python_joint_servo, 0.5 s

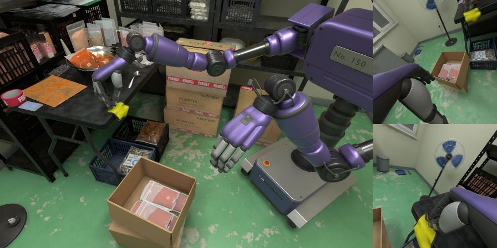R joints 77 24 -5 49 25 -72 4, 1128 -616 777, 13 17 -98, 97 -22 9, 0, tips 26 71 218, 38 92 221, 7 88 219, -22 88 212, -48 92 191. L joints 51 -18 -34 100 -11 -116 32, 737 -79 726, -12 0 -99, -99 0 12, 168, tips 26 19 216, 37 -182 218, 7 -183 219, -22 -184 213, -49 -181 180. Torso joints 227. Camera 1219 294 1402, -39 -63 -68, -86 50 3
right.servo_j([1.343, 0.411, -0.081, 0.855, 0.442, -1.250, 0.061])
right.gripper.move(0.000)
right.move_thumb(0.026, 0.071, 0.218)
right.move_index(0.038, 0.092, 0.221)
right.move_middle(0.007, 0.088, 0.219)
right.move_ring(-0.022, 0.088, 0.212)
right.move_little(-0.048, 0.092, 0.191)
left.servo_j([0.882, -0.314, -0.600, 1.749, -0.200, -2.032, 0.559])
left.gripper.move(0.168)
left.move_thumb(0.026, 0.019, 0.216)
left.move_index(0.037, -0.182, 0.218)
left.move_middle(0.007, -0.183, 0.219)
left.move_ring(-0.022, -0.184, 0.213)
left.move_little(-0.049, -0.181, 0.180)
torso.move(0.227)

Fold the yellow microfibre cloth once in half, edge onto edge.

right.servo_j([1.339, 0.415, -0.092, 0.820, 0.405, -1.104, 0.038])
right.move_thumb(0.027, 0.084, 0.213)
right.move_index(0.036, 0.081, 0.217)
right.move_middle(0.007, 0.085, 0.217)
